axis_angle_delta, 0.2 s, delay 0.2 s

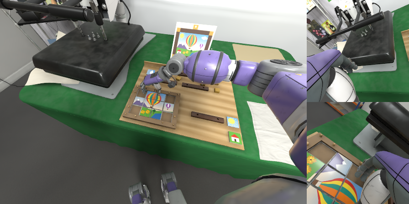R 521 -113 45, 0 0 -100, 50 86 0, 62, tips 15 8 125, 24 85 126, 7 85 125, -10 41 60. L 357 239 408, 0 0 -100, -100 0 0, 96, tips 15 12 123, 21 -106 124, 4 -106 125, -13 -107 122. Base. Head -16 57. Camera 158 -19 520, 52 -15 -84, -28 -96 0

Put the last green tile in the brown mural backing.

right position: -5.0 -4.6 0.9; rotation: 0.00 0.00 -1.00 13.5; gripper: 6.3; thumb: 0.0 0.0 -0.1; index: 0.0 0.1 0.0; middle: 0.0 0.1 0.0; ring: 0.0 -0.1 0.5
left position: 0.0 0.0 0.0
base: 0.0 0.0 0.0
